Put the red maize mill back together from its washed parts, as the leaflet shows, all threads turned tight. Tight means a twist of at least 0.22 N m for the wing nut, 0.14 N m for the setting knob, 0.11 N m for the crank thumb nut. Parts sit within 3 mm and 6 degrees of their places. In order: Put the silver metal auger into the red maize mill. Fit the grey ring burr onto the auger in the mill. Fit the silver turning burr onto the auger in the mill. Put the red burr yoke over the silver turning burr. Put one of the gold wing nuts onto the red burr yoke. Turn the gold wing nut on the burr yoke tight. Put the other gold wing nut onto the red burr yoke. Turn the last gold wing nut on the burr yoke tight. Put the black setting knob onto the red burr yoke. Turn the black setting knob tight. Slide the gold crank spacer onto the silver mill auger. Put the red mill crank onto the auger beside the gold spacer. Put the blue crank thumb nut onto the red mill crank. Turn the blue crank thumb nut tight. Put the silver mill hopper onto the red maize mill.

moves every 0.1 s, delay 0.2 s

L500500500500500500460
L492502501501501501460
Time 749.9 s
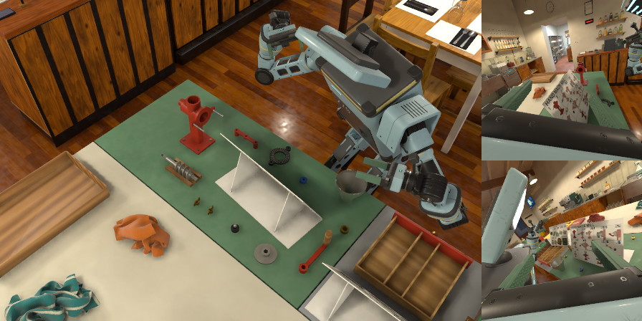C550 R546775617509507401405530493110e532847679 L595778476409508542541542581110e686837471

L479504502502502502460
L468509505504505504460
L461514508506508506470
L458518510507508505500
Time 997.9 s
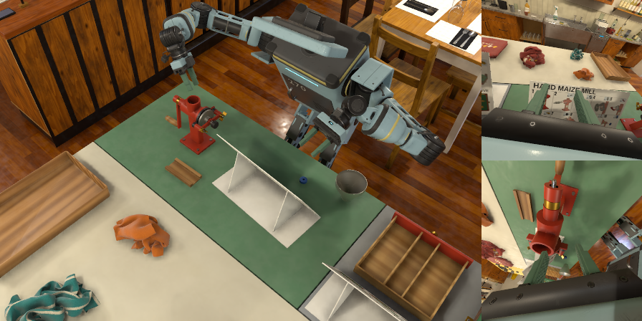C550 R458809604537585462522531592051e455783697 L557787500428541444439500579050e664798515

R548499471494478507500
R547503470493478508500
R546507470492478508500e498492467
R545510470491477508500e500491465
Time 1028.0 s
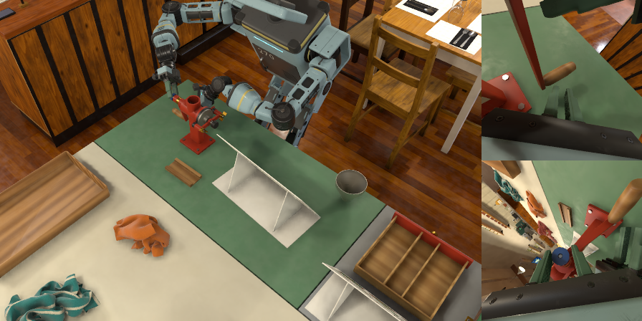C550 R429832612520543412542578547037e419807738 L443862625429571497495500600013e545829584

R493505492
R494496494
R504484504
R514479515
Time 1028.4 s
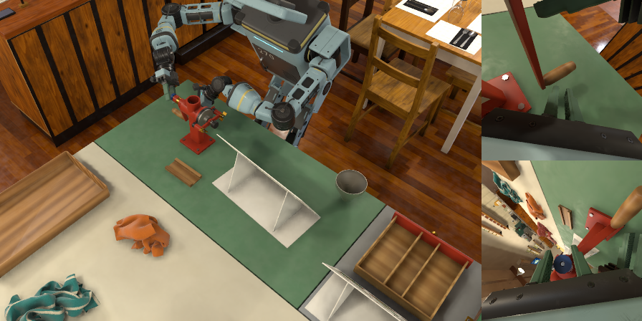C550 R427833610521544413542577548037e419808735 L442862625429571497495500600013e545829584

R515486516
R509501510
R496517496
R486523484
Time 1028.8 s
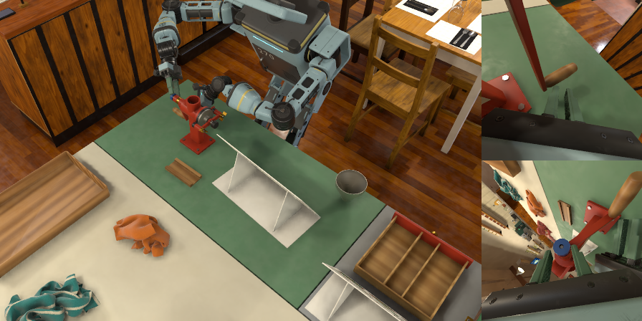C550 R432829615520544412542577548036e419805740 L443862625429570497495500600013e545829584

R486515484
R492499490
R504485504
R514479515
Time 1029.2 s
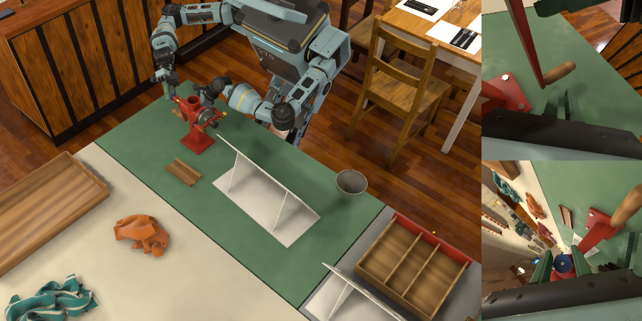C550 R427833609521544413542577548037e419808735 L442862625429571497495500600013e545829584

R515486516e501489516
R509501510e501496510
R499512500e500503500
R492517491
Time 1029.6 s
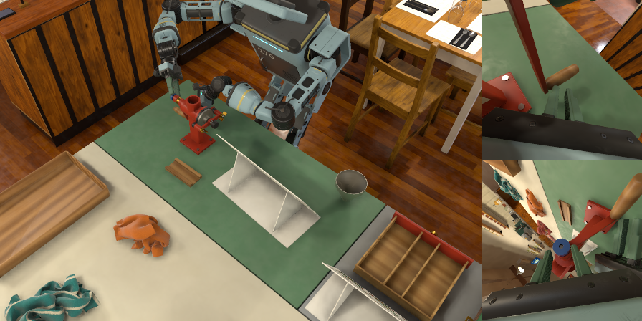C550 R432829615520543412542577548036e419805740 L443861625429570497495500600013e545828584

R493516492
R497510497
hold
hold
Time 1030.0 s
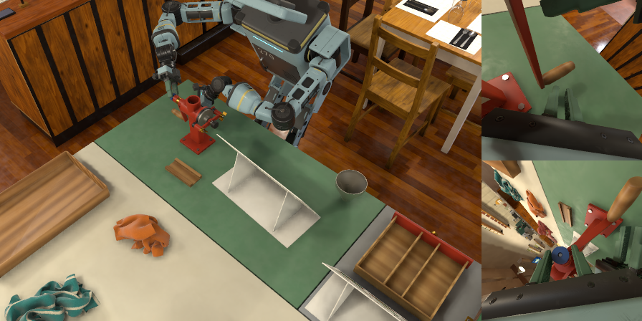C550 R429832612520542412542578547037e419807738 L443862625429571497495500600013e545829584

R497510496
R494512493
R493505492
R494496493
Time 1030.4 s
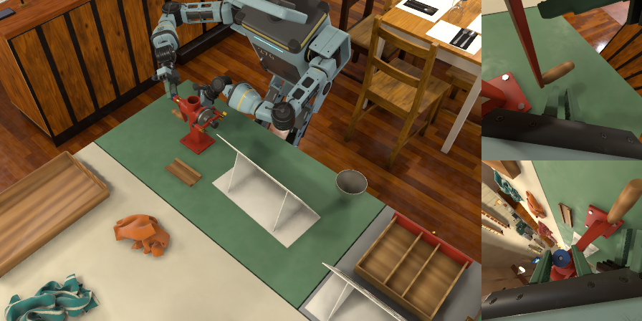C550 R428833611520543412542578547037e419808736 L443862625429571497495500600013e545829584

R504484504
R514479515
R515486516
R509501510
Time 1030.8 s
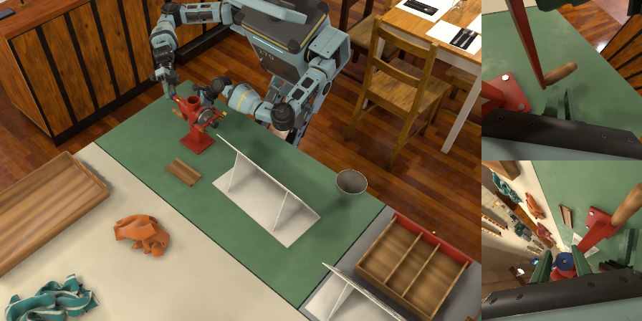C550 R429830612520544413542576549037e419806738 L442862625429571497495500600013e545829584

R496516497
R486522485
R486515484
R492500490
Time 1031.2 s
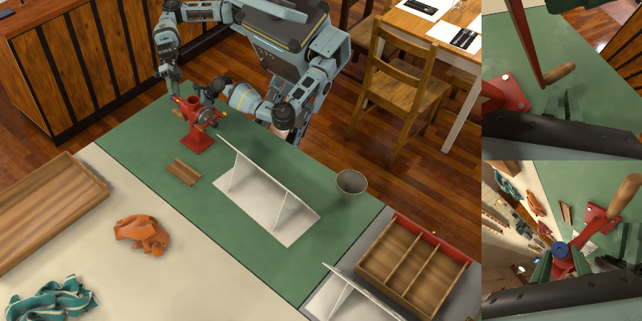C550 R429832612520543412542578547037e419808737 L443862625429571497495500600013e545829584

R504485503
R514479515
R514487516
R508502510
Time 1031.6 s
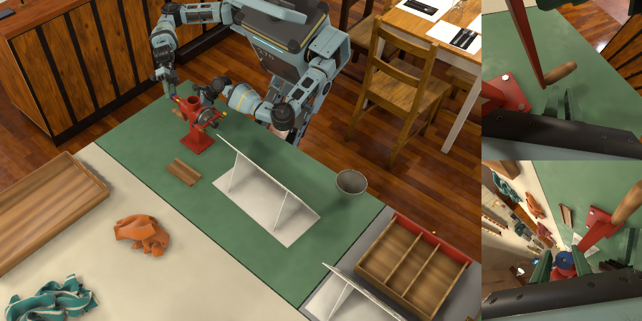C550 R430829612521544413542577549037e419806738 L442862625429571497495500600013e545829584

R499512500e500501500
R492516491
R493515492
hold
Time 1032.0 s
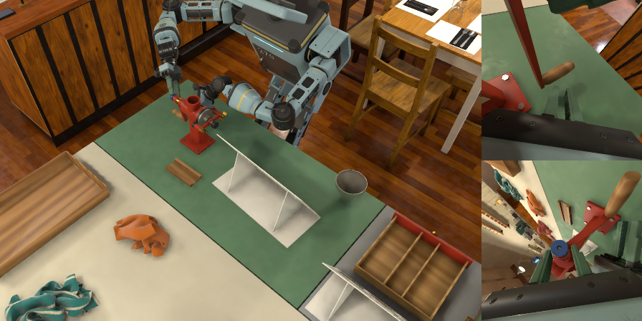C550 R430831613520542412542578547037e419806739 L443862625429571497495500600013e545829584

hold
hold
R500502500
R499498499
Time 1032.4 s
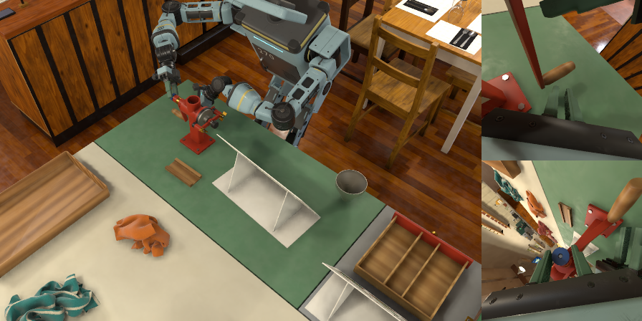C550 R429832612520542412542578547037e419807738 L443862625429571497495500600013e545829584

hold
hold
R500500500
R499500500500500500464
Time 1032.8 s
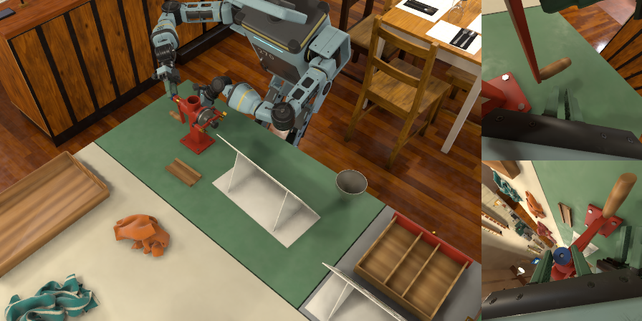C550 R429831612520544412542577548036e419806737 L443862625429571497495500600013e545829584

hold
R500500500
hold
R500500500501500499500
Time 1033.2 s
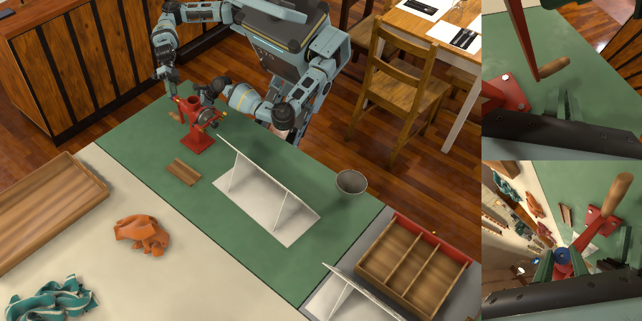C550 R429831612520544412542577548030e419806737 L443862625429571497495500600013e545829584

R500500500506500495500
R500501501510500491500
R499501501512500489500
R499501502513500489500
R499501502513500489500
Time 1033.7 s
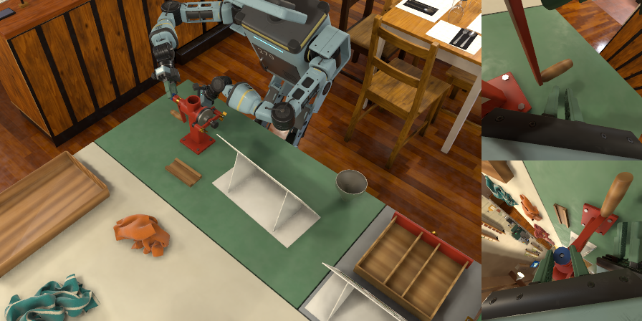C550 R429832612525550417549567555030e419805734 L443862625429571497495500600013e545829584

R499501502513500488500
R499501502513500488500
R499501502514500488500
R499502502514501488500
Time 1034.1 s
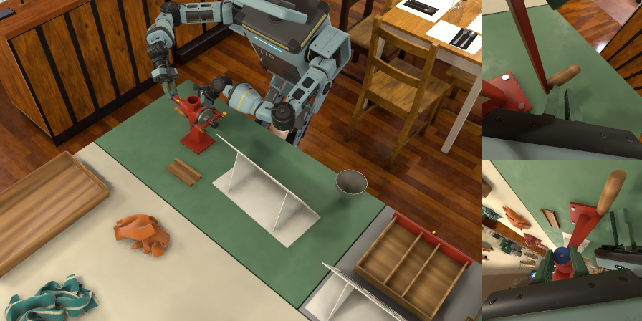C550 R429832613535560428558547566031e418803728 L443862625429571497495500600012e545829584

R499502502514501488500
R500501502514500488500
R500500502513500489500
R499500501508500493500
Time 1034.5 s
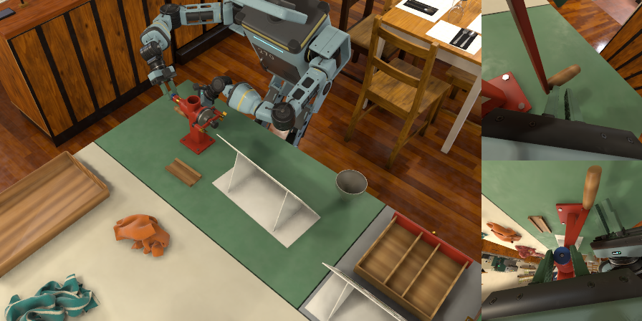C550 R429832613546566440565522573031e419801720 L443862625429571497495500600013e545829584

hold
R499500501
hold
R499501501501501499500
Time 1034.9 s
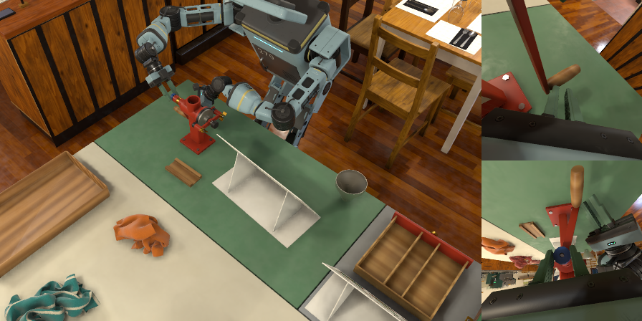C550 R430832613552567446566509575030e419801717 L443862625429571496495500600013e545829584

R499501501506501495500
R499501501512500490500
R499501501514500488500
R500501501514500488500
R500500501509500493500
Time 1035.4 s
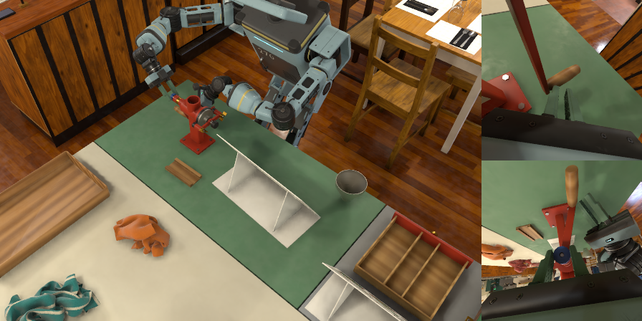C550 R430832613558567454566495575031e420800711 L443862625429570497495500600012e545829584

hold
hold
R499500500495500504500
R498500500489500509500
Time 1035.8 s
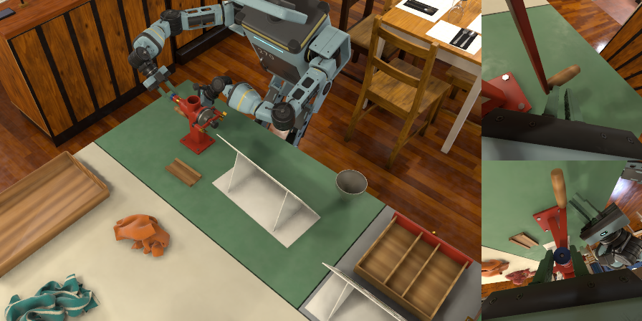C550 R430832614563566460565482574031e421800708 L443862625429570497495500600013e545829584

R498500500486501512500
R498500500486500512500
R497500500487500512500e497499521
R498500500487500512500
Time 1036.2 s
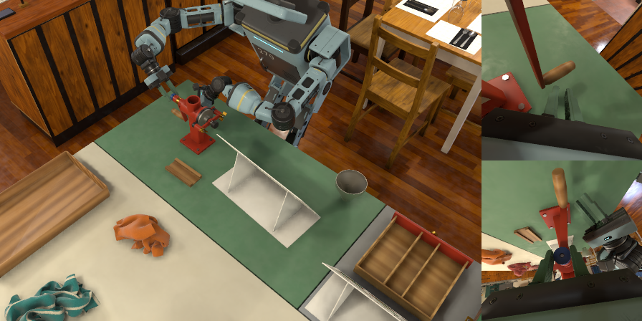C550 R430832614554567449566503575031e419801717 L443862625429571497495500600013e545829584

R498500500492500508500
hold
hold
hold
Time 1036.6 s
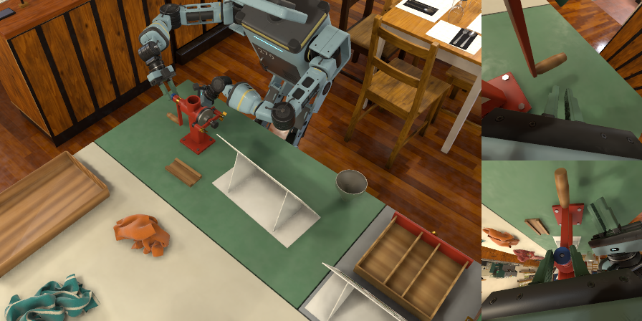C550 R429832613545566440565522573031e419801722 L443862625429571497495500600013e545829584

hold
hold
R498500501499500500520
hold
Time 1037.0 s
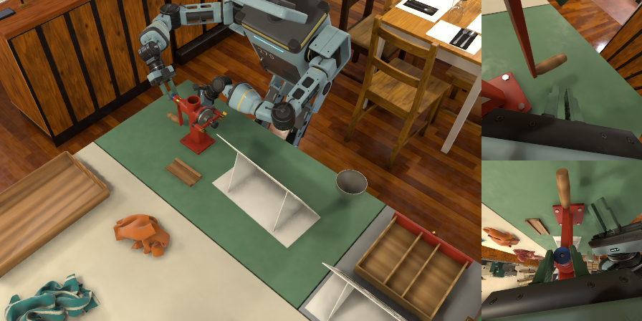C550 R429832613545566440565522573031e419801722 L443862625429571497495500600013e545829584

R498500501500500501500
hold
R500500500 L501499500
R492498508499500501500 L510492498501499500500
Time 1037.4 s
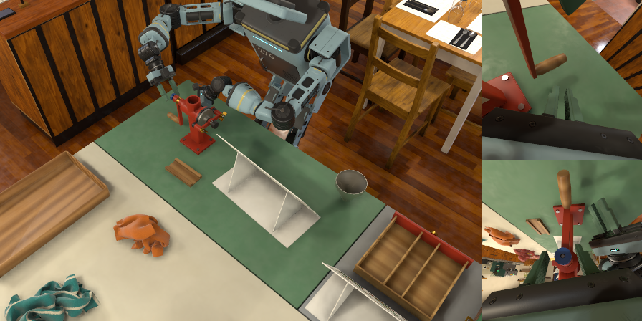C550 R429832614545566439565523573051e419801722 L442862625429571497495500600013e545829584

R483494518497499504500 L522485495501497500500
R482487523493496512500 L534484486502492502500
R486480523488493521500 L542488476504488503500e536502478
R492475520486491527500 L547491468506485503500
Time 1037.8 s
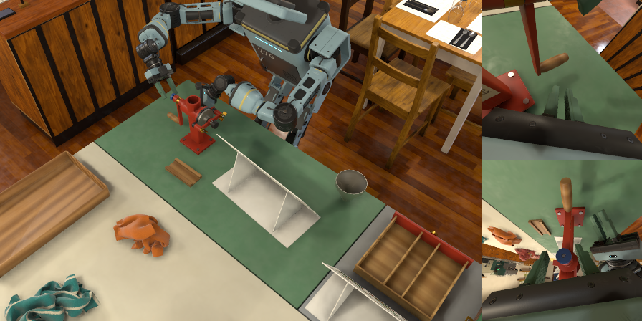C550 R424830619542566438562529573051e418800729 L449858623429570495492499600013e552828580

R496474517486491531500 L548492465506483503500
R498474515487491532500 L548494463507482503500
R498475515489490533500 L546494461507481503513e548501486
R498475514491490534500 L544494459507481502500e547497488
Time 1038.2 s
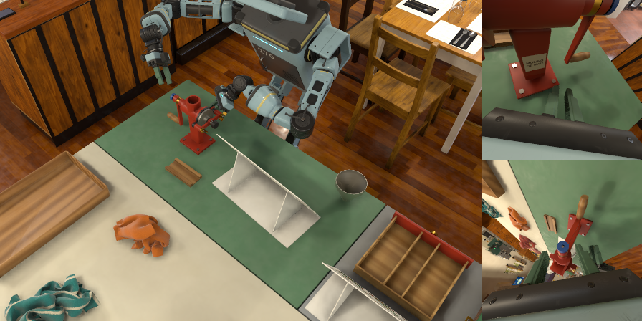C550 R421819627522566428532564569051e419796743 L470853609428567484469490595013e572831571

R498476513492491534500 L543493457508480502500e547496491
R498476513494492534500 L542493456509479502500e547494494
R498475513496492535500 L541492456509479502500e545490496
R498475513499493536500 L540493455508479501500e543488497
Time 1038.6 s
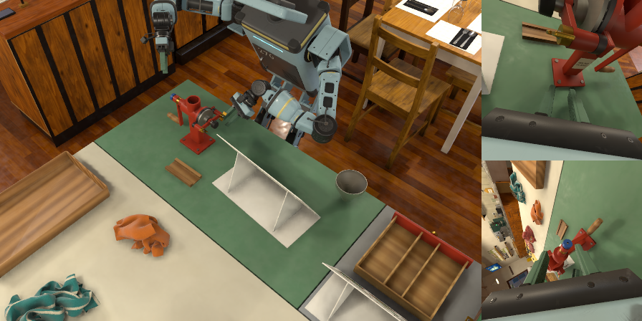C550 R420808633500562421484578561051e421793752 L489850591432567471444477579026e593829567

R497476514501494536500 L539493454508479500500e539486499
R497475516502494535500 L538492453508479500500e536484501
R498475518504495535500 L538492454508478499500e533483501
R499477521505496533500 L539493455508478498500
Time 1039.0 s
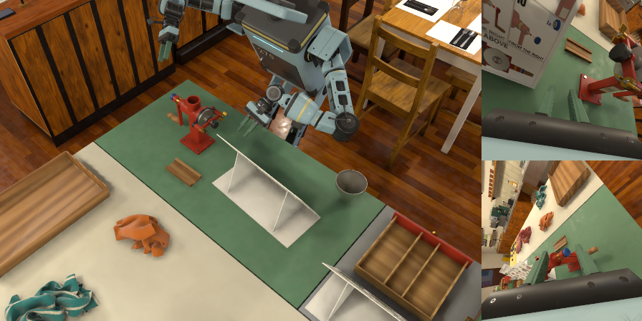C550 R419797640476554419439556556051e423790758 L507847571442571459422467554026e611823567

R500481524506497531500 L541492455508478497500
R500489526507499526500 L542493457507478496500
R501496525506499521500 L544494459506478495500
R500500516503499512500 L546494460505478494500
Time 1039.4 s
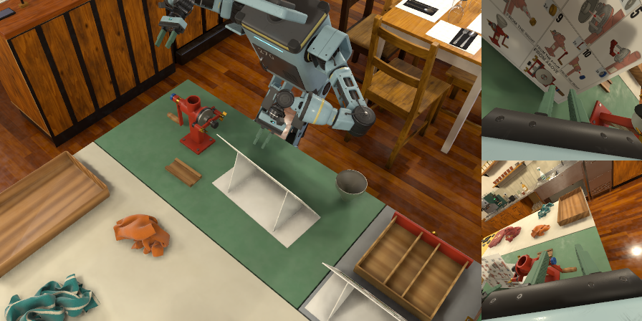C550 R418788649456544421418515554051e426790764 L525843551460577451409465521026e623816568

R500500505501500504500 L547494461504478494500
L548495462503478493500e514488504
L550496464502479491500e510488503
R500501500 L552496468501479491500
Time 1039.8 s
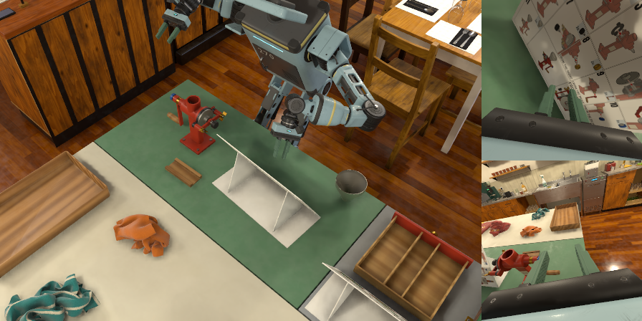C550 R419787655450540423416500554051e428790768 L546841534483584448405473487026e630811570

L554496470500480491500
L555496471500481490500
L556497471499482489500
L555499472498483489500
